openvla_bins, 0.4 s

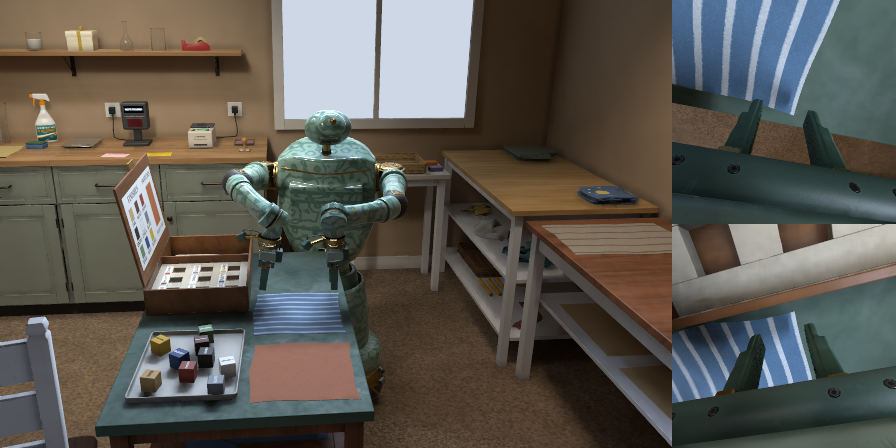R -222 179 1843, -17 94 31, -9 -33 94, 44. L -8 178 1857, -1 94 33, -9 -33 94, 45. Base. Camera 834, 1 -94 -33

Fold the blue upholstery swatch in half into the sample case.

128 143 133 128 128 128 101 128 142 133 128 128 128 104 128 128 128
